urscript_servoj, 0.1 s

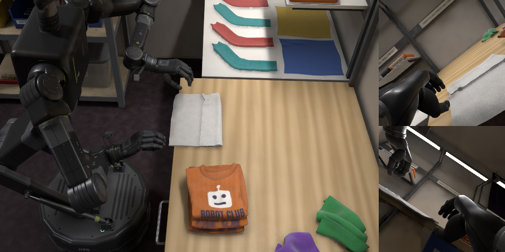R joints 45 46 -117 116 -84 -96 116, 363 -133 810, 92 16 -34, 34 7 94, 30, tips 15 24 124, 21 69 125, 4 69 125, -13 70 121, -28 71 109. L joints 75 44 -107 137 -13 -89 100, 439 112 876, 57 -5 -82, -82 6 -57, 31, tips 15 -24 124, 21 -70 125, 4 -70 125, -13 -70 122, -27 -72 109. Torso joints 249. Base. Camera 519 -1150 2009, -3 68 -74, 100 4 0
servoj([0.7875, 0.7971, -2.0414, 2.0305, -1.4593, -1.6834, 2.0273]) # right
rq_move(174) # right
set_thumb([0.015, 0.024, 0.124]) # right
set_index([0.021, 0.069, 0.125]) # right
set_middle([0.004, 0.069, 0.125]) # right
set_ring([-0.013, 0.070, 0.121]) # right
set_little([-0.028, 0.071, 0.109]) # right
servoj([1.3118, 0.7755, -1.8636, 2.3860, -0.2348, -1.5605, 1.7468]) # left
rq_move(173) # left
set_thumb([0.015, -0.024, 0.124]) # left
set_index([0.021, -0.070, 0.125]) # left
set_middle([0.004, -0.070, 0.125]) # left
set_ring([-0.013, -0.070, 0.122]) # left
set_little([-0.027, -0.072, 0.109]) # left
set_torso([0.249])
set_base([0.000, 0.000, 0.0000])

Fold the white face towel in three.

servoj([0.7887, 0.7981, -2.0411, 2.0340, -1.4596, -1.6834, 2.0249]) # right
set_thumb([0.015, 0.023, 0.124]) # right
set_index([0.021, 0.070, 0.125]) # right
set_little([-0.028, 0.071, 0.110]) # right
servoj([1.2286, 0.7804, -1.9690, 2.4061, -0.5345, -1.6302, 1.7884]) # left
set_middle([0.004, -0.069, 0.125]) # left
set_little([-0.027, -0.073, 0.109]) # left
set_torso([0.248])
